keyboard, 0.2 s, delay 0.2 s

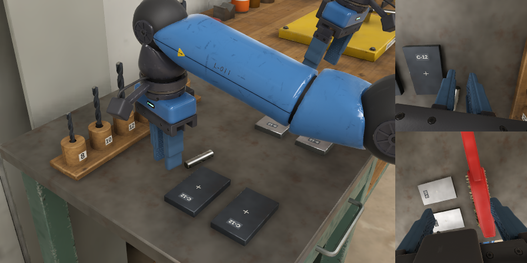R 255 324 772, -23 97 10, 66 8 75, 94. L -38 403 552, 3 100 3, -65 -1 76, 21. Camera 1308, 2 54 84, 100 -3 0

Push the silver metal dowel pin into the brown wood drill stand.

L> d9 f5 w9 q1
